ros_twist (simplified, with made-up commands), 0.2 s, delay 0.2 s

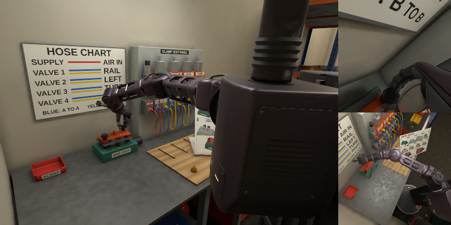R 478 -584 123, 0 0 -100, -36 -93 0, 28, tips 13 19 104, 20 60 105, 6 60 106, -8 34 56, -18 33 50. Base. Camera 203 325 497, 4 -95 -30, -100 -5 4

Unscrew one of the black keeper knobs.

twist: {linear: {x: -0.001, y: 0.002, z: 0.001}, angular: {x: 0.00, y: 0.00, z: 0.79}}
gripper: {position: 0.012}
thumb: {thumb_x: 0.004, thumb_y: 0.018, thumb_z: -0.006}
index: {index_x: 0.000, index_y: 0.000, index_z: 0.000}
middle: {middle_x: 0.000, middle_y: -0.004, middle_z: -0.003}
ring: {ring_x: 0.000, ring_y: 0.000, ring_z: 0.000}
little: {little_x: 0.000, little_y: 0.000, little_z: 0.000}
cmd_vel: {linear: {x: 0.000, y: 0.000}, angular: {z: 0.00}}
